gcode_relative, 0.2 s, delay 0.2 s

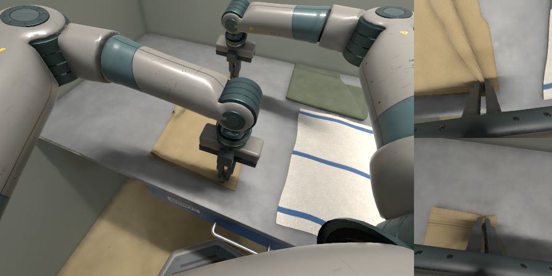R 754 -296 818, 25 -18 -95, -62 -78 -2, 8. L 345 -126 808, 1 1 -100, -57 -82 -2, 11. Base. Head -14 53. Camera 128 -21 1286, 58 -15 -80, -25 -97 0

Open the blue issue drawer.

T1 G91 G1 X-0.6 Y0.4 Z-0.6 A-0.7 B-0.1 C0.1 S5.0
T2 G91 G1 X-0.7 Y0.8 Z-0.1 A-0.6 B0.5 C0.0 S7.1
